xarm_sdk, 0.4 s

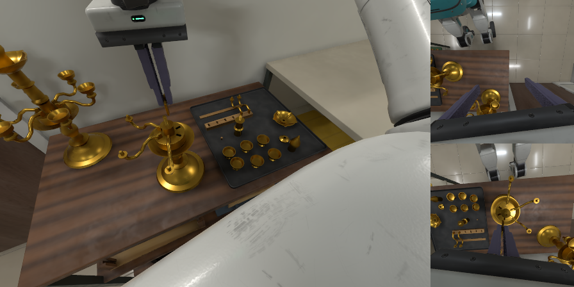R 455 -110 246, 1 -2 -100, 36 93 -1, 7. L 450 261 324, 0 0 -100, 0 100 0, 128. Base. Head -32 52. Camera 134 -39 476, 53 -33 -78, -53 -85 0
right.set_servo_cartesian([454.6, -110.4, 245.8, -179.3, 0.9, 159.0])
right.set_gripper_position(46)
left.set_servo_cartesian([449.7, 260.5, 323.6, -180.0, 0.0, -179.9])
left.set_gripper_position(850)
base.move(0.0, 0.0, 0.0)
head.move(-32.0, 51.6)

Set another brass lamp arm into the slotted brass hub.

right.set_servo_cartesian([453.1, -104.8, 234.4, -179.7, 0.8, 158.9])
right.set_gripper_position(0)
left.set_servo_cartesian([449.8, 260.2, 323.6, -180.0, 0.0, -179.9])
head.move(-31.9, 51.6)
